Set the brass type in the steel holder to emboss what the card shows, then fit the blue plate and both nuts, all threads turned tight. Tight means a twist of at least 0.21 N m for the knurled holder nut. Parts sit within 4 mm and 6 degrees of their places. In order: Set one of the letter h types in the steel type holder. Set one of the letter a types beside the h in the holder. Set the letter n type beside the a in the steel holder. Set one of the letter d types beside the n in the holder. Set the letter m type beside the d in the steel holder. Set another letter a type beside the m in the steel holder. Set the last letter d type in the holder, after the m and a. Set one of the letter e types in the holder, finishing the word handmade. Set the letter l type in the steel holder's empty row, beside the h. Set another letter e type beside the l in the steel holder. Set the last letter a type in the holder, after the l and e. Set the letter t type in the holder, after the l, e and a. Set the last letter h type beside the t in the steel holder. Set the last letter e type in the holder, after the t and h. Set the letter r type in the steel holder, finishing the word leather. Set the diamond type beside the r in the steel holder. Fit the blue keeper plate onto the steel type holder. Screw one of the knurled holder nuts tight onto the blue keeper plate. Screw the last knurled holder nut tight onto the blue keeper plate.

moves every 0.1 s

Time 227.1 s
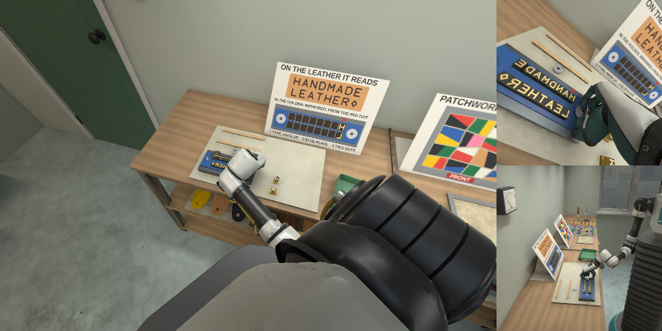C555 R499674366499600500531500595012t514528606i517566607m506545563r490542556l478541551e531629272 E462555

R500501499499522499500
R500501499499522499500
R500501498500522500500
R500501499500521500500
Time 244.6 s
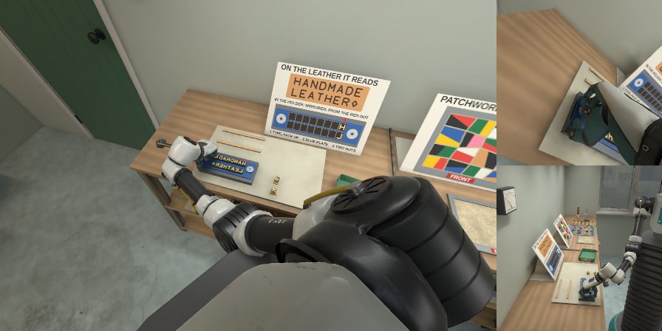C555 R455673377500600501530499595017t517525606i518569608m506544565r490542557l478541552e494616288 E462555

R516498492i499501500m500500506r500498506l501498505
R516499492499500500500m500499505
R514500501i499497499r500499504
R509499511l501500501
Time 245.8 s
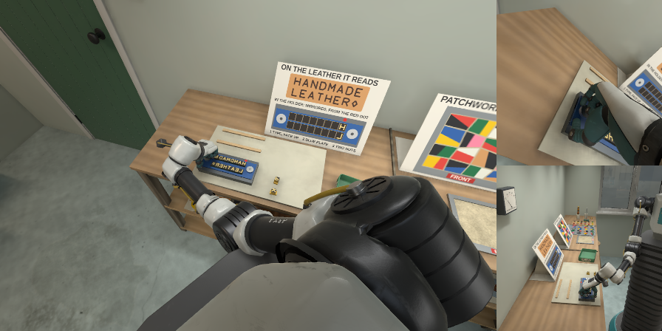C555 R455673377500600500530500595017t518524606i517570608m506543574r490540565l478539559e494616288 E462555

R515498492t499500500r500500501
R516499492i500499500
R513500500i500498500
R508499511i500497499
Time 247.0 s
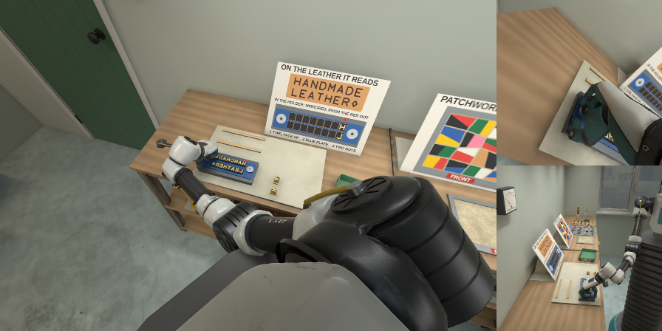C555 R455674377500600500530500595017t518525606i517570607m506543574r490540566l478539559e494616288 E462555

R516498492t499500500
R515499492i500498500
R513500501
R508499512i500496500
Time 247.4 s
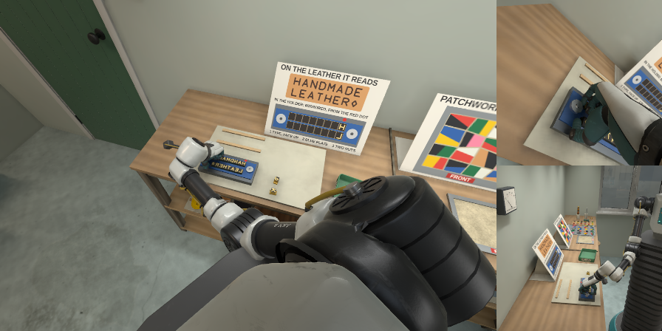C555 R460674376500600500530500595017t517525606i517570608m506543574r490540566l478539559e498619286 E462555

R498498513i500499500
R489498508
R484498505i500501500
R483498506t503500500
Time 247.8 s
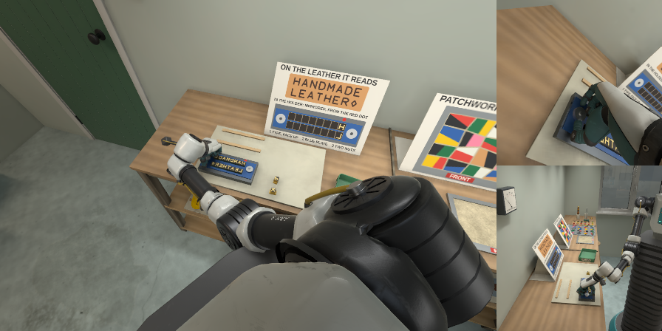C555 R458674380500600499530501595018t514523607i517569608m506543574r490540566l478539559e495616291 E462555

R486498499t504501500
R491498489
R501499485
R510498489
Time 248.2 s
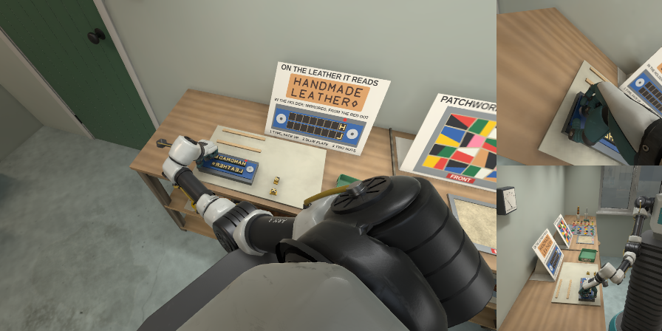C555 R455674377500600500530500595017t518524607i517570608m506543574r490540566l478539559e494616288 E462555

R516498491t499500500
R516499492
R513500501i500497499
R508499512i500496499
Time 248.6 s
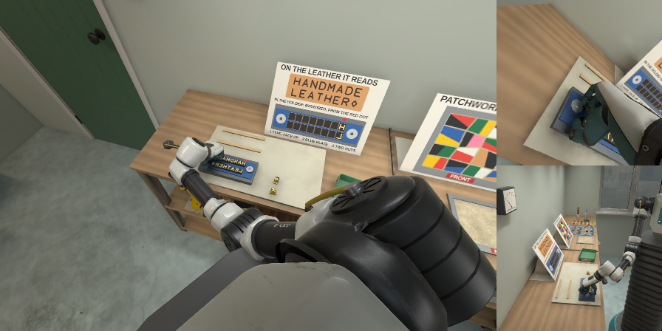C555 R461674377500600500530500595017t517524607i517570608m506543574r490540566l478539559e498619286 E462555

R498499513
R489499508i500499500
R484498505i500501500
R483498505
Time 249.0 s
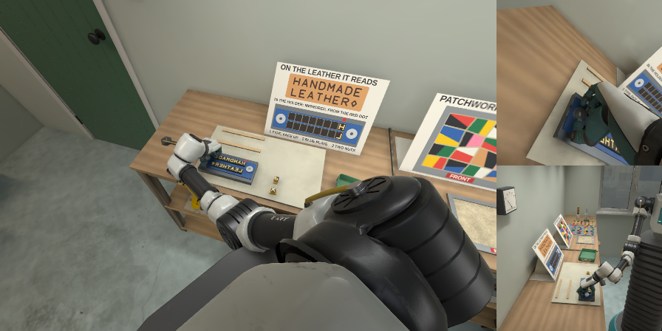C555 R458674380500600499530501595018t514523607i517568607m506543574r490540566l478539559e495616291 E462555

R486498498t504502499
R491498488
R501499485
R511498489t499500500
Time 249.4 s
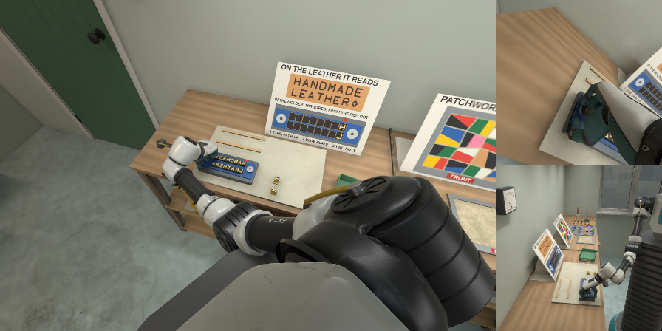C555 R455674377500600500530500595017t518525606i517570608m506543574r490540566l478539559e494616288 E462555

R516499492
R516500492
R513500501
R510499511i500496500
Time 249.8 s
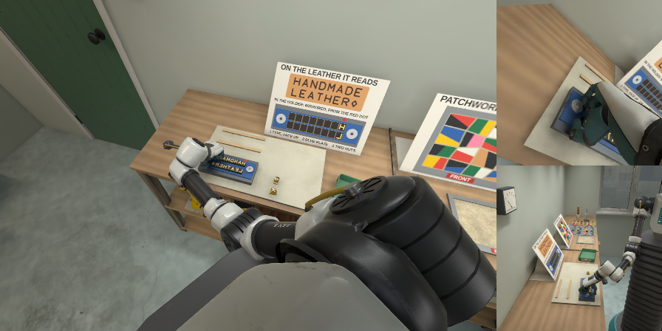C555 R461674377500600500530500595017t517525606i517570607m506543574r490540566l478539559e498619286 E462555

R505498512
Ri500499500
Ri500501500
hold
hold
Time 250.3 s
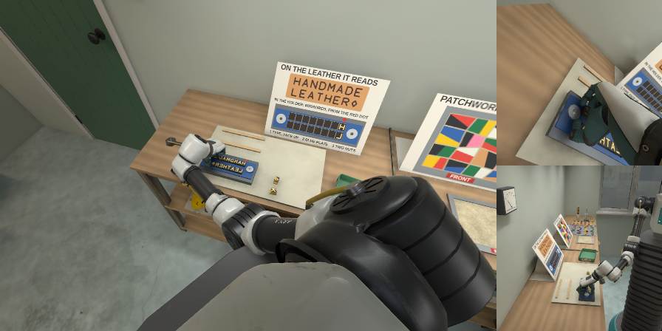C555 R462674379500600500530500595017t517524606i517569607m506543574r490540566l478539559e498618289 E462555

R493499500i500501500
R486499502
R483498505t501500500
R484498506t503500500
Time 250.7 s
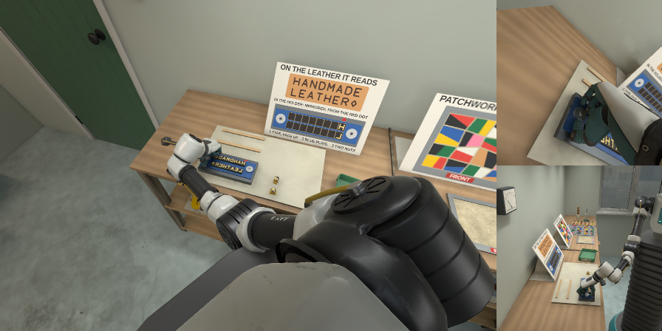C555 R457674381500600500530500595018t515523607i517569607m506543574r490540566l478539559e495616291 E462555

R487498499i500501501
R491499488t503501500
R501499485t501501500
R511499489t499500500
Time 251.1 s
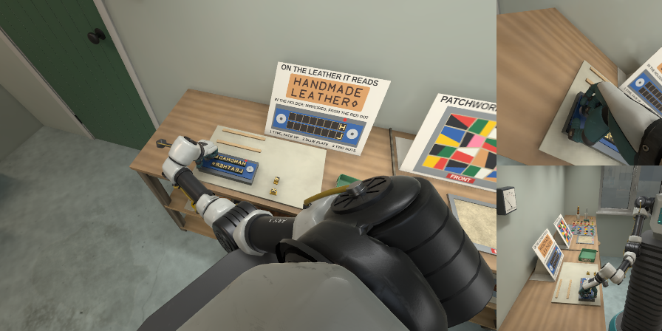C555 R455674377500600500530500595017t518524607i517570608m506543574r490540566l478539559e494616288 E462555

R516499492i500499500
R516500492
R513500501
R509500511i500496499
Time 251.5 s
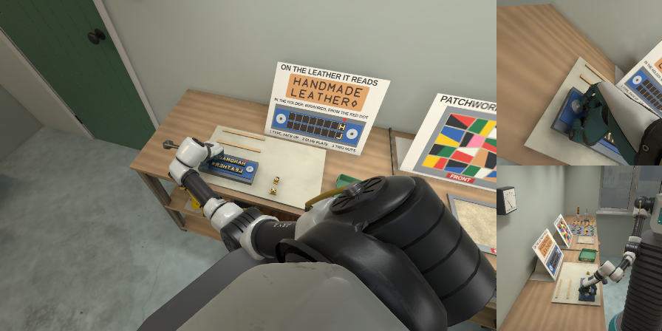C555 R461674377500600500530500595017t517524607i517569607m506543574r490540566l478539559e497619286 E462555

R499499513
R489499508
R484499505i499501501
R483499505t503502500
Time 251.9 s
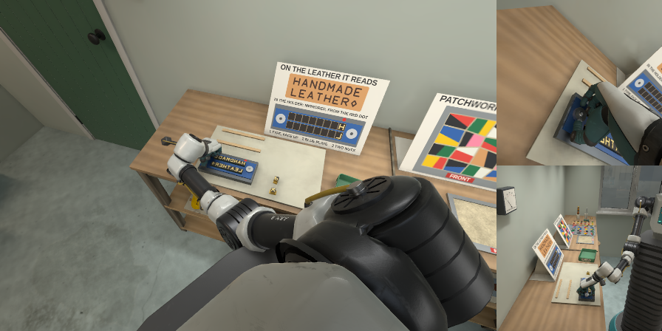C555 R458674380500600499530500595018t514523607i517568607m506543574r490540566l478539559e495616291 E462555

R486499498
R491499488t503502499i499501500
R501500485i499501500
R511500489t499500500
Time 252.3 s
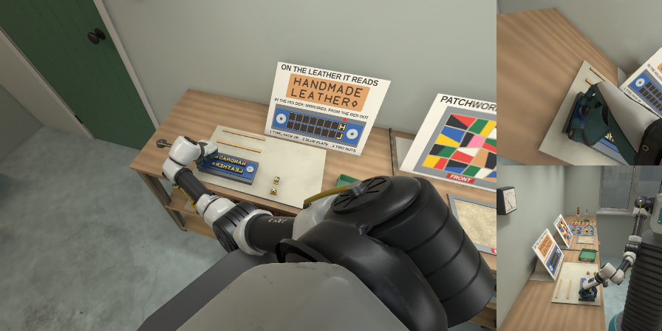C555 R455674377500600500530500595016t518525606i517569607m506543574r490540566l478539559e494616288 E462555

R516499491
R517500491
R514500500i500498500
R509500511
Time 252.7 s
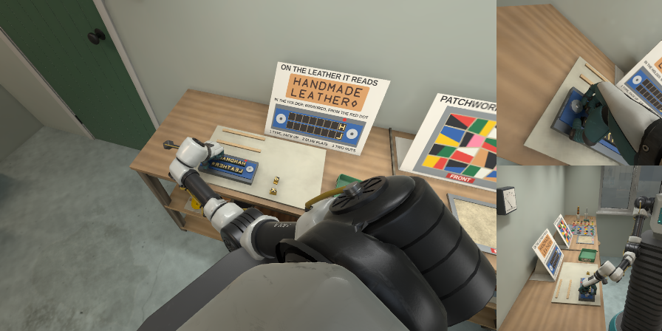C555 R461674377500600500530500595017t516525606i517569607m506543574r490540566l478539559e498619286 E462555

R498500513i500499501
R489500508
R484499505t501500500
R483499505i499501501
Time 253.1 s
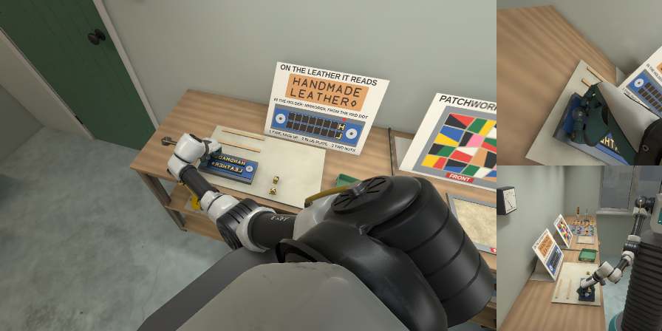C555 R458674380500600500530500595017t514523607i517568607m506543574r490540566l478539559e495616291 E462555

R485500498t504501500i499502501
R490500489t503502499
R501500485
R511500488t500500499
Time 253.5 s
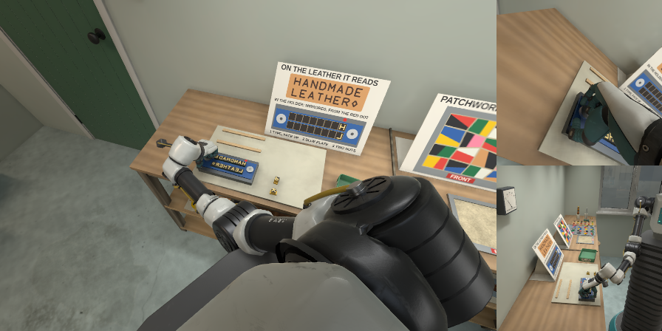C555 R455674377500600500530500595017t518525606i517570608m506543574r490540566l478539559e494616288 E462555

R516500490t499500500
R516501492
R514501500i500498500
R510501510i500497500
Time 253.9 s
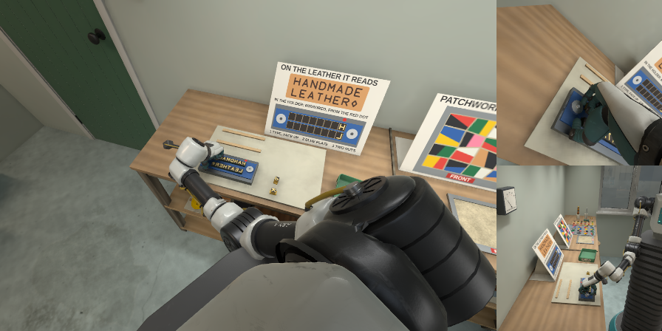C555 R461674377500600500530500595016t517525606i517569607m506543574r490540566l478539559e497619286 E462555

R499500512
R489500508
R484500506
R483500505i499502501
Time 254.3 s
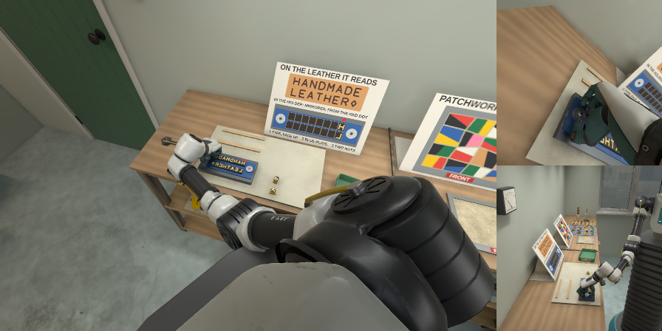C555 R457674381500600500530500595018t514523607i517568607m506543574r490540566l478539559e495616291 E462555

R485500498
R490500488t503502499i499502501
R501500485t502501500
R511500488t501500500
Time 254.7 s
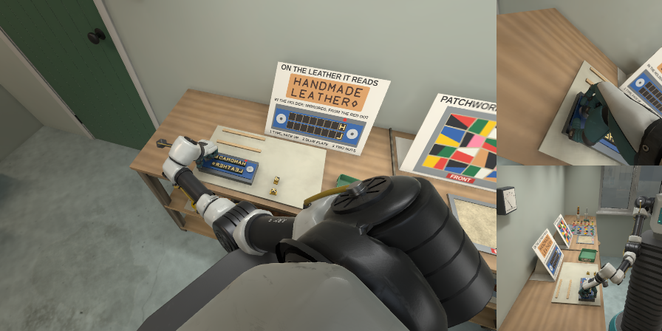C555 R455674377500600500530500595017t518525606i517570607m506543574r490540566l478539559e494616288 E462555

R516501491t499500500
R516501491
R514501500
R510501510i500498501
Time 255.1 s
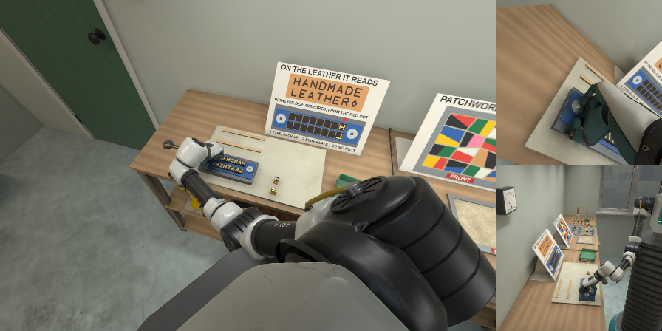C555 R460674377500600500530500595017t517525606i517570607m506543574r490540566l478539559e498619286 E462555

R500501512
R489500507
R484500505
R483500506i499502502
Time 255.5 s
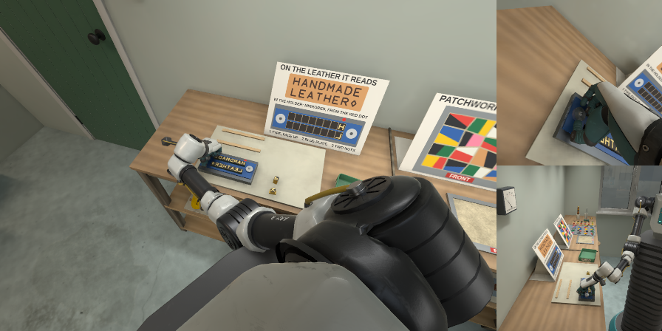C555 R457674381500600500530500595018t514523607i517568607m506543574r490540566l478539559e495616291 E462555

R485500498t503501500i499502502
R490501488t503502500i499502502
R500501485
R510501488t500501500
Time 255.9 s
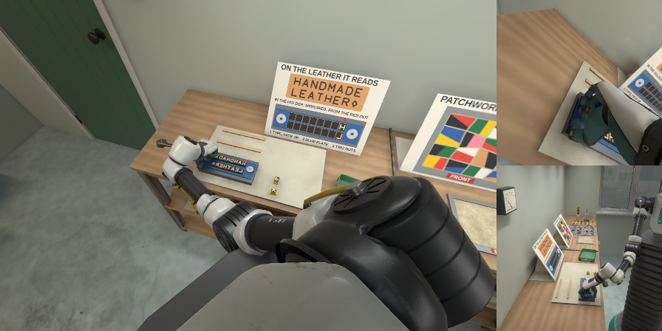C555 R455674378500600500530500595017t518524607i517570608m506543574r490540566l478539559e494616288 E462555

R516501490t499500500
R517502491
R515502500i500499500
R511502509
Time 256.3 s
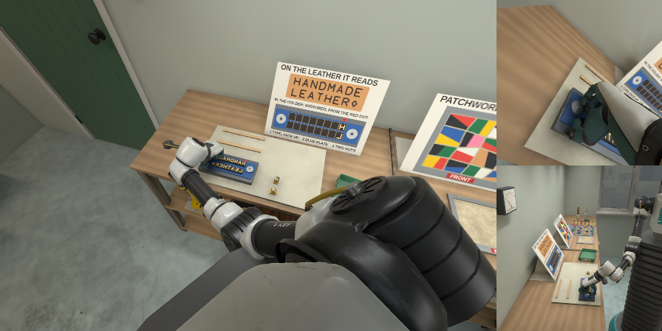C555 R460674377500600500530500595017t517525607i517570608m506543574r490540566l478539559e498619286 E462555

R506501510
hold
hold
hold
R493501500
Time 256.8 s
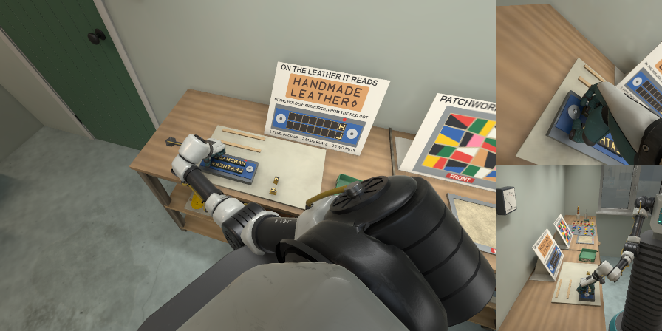C555 R462674380500600500530500595017t517524607i517568607m506543574r490540566l478539559e498618289 E462555

R487501502i499503501
R483500505
R483500505t503501499
R485501498t505501499
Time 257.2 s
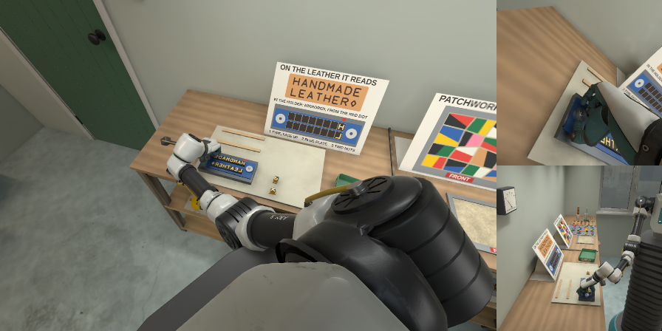C555 R457674381500600500530500595018t514523607i517570607m506543574r490540566l478539559e494615292 E462555

R489501489
R499501486
R510501488t499500500
R516501490i500499501
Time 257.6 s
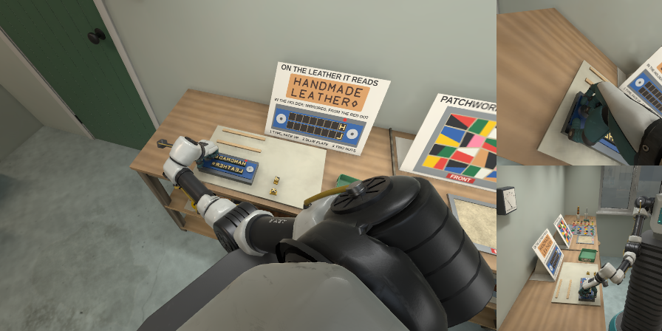C555 R456674377500600500530500595018t518524606i517571607m506543574r490540566l478539559e495617288 E462555

R516501491
R514501500i500498501
R510501510
R500501512i499499501
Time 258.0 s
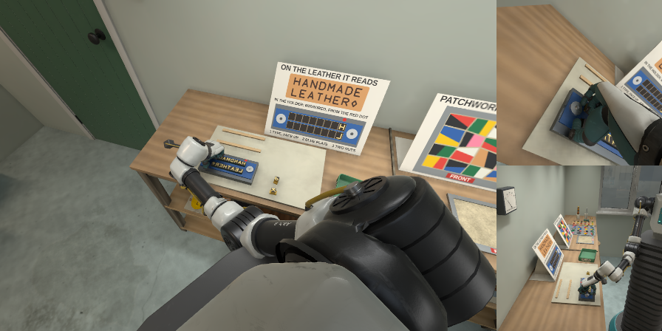C555 R461674378500600500530500595017t517524606i517569607m506543574r490540566l478539559e498619288 E462555

R490500507i499501502
R484500505i499502502
R483500506t502501500i499503502
R485500498t503502500
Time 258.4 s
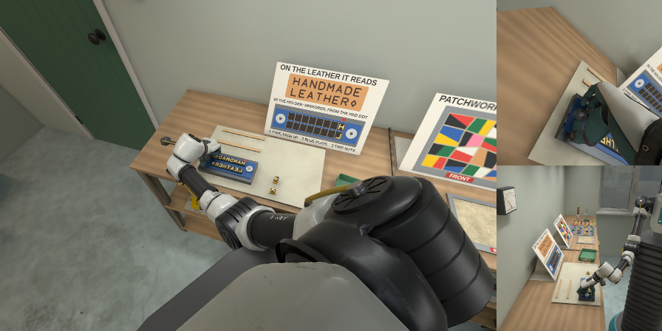C555 R456674381500600500530500595018t516523607i517568608m506543574r490540566l478539559e494615292 E462555

R490501488
R499501485i499502501
R510501488
R516501490t499500500i499500501
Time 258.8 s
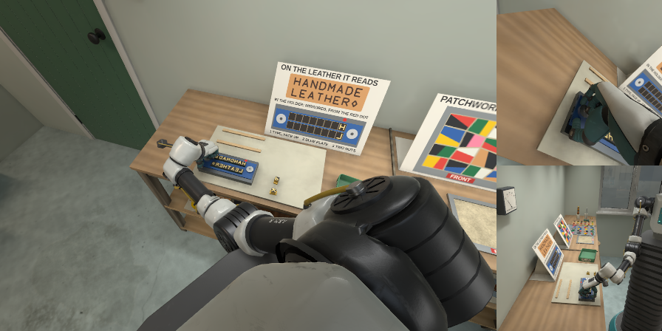C555 R456674377500600500530500595017t518525607i517571608m506543574r490540566l478539559e495617287 E462555

R516501491t499499500
R514502500i500498501
R510502510i500498500
R500501512i500499501
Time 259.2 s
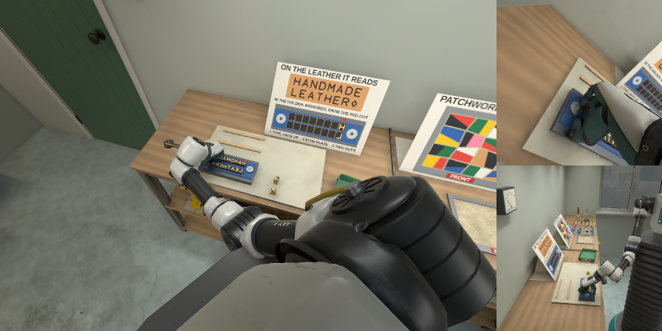C555 R460674378500600500530500595017t517524607i517569608m506543574r490540566l478539559e498619288 E462555

R490500508i499502501
R484500506
R483500505t503501500
R485500498i499502502
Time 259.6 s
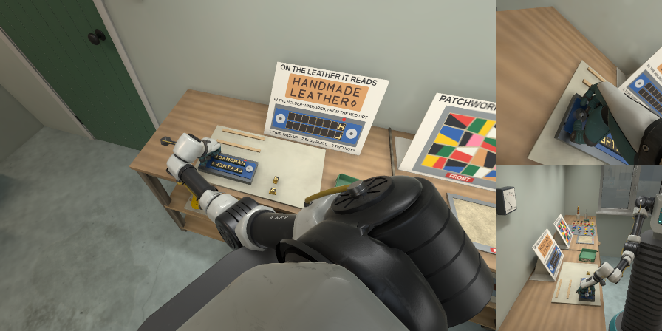C555 R457674381500600500530500595018t514523607i517569607m506543574r490540566l478539559e494615292 E462555

R490501488t503502499
R500501485
R511501488
R516501490t499500500
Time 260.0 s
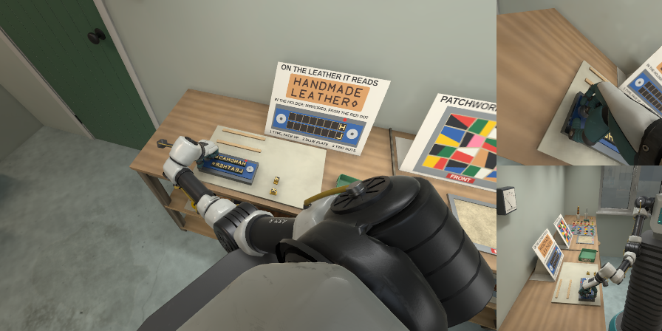C555 R455674377500600500530500595017t518525606i517570608m506543574r490540566l478539559e495617287 E462555

R517502491
R514502500i500499500
R510502510i500498500
R499501511
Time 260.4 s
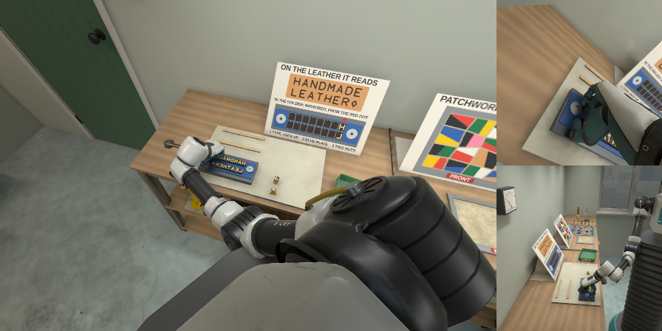C555 R461674378500600500530500595016t517525606i517569607m506543574r490540566l478539559e498619288 E462555

R489500507
R484500506i499502501
R483500506t503501500i499502501
R486500498t504502500
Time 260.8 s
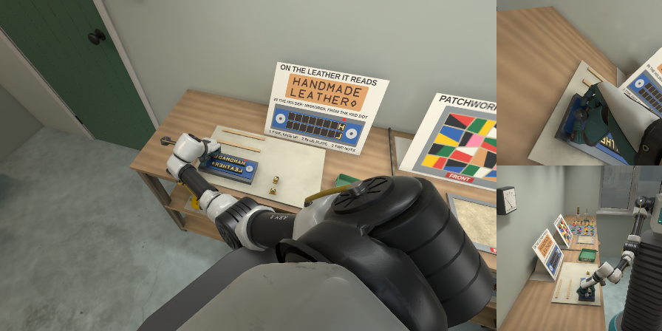C555 R457674381500600500530500595018t514523607i517568607m506543574r490540566l478539559e494615292 E462555

R490501488i499502501
R501501485
R510501488
R516501490t499499500
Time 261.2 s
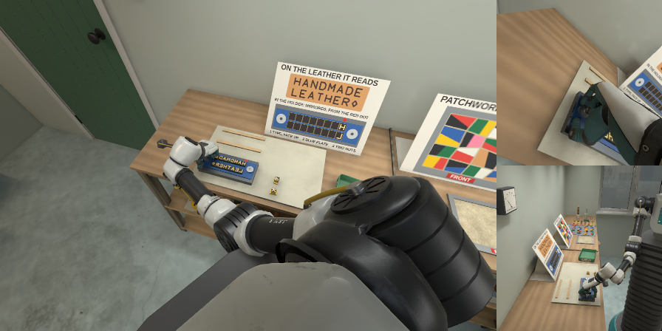C555 R456674377500600500530500595017t518525607i517571608m506543574r490540566l478539559e495617288 E462555

R517501491
R514501500i500498501
R510501510
R499501512i500499501
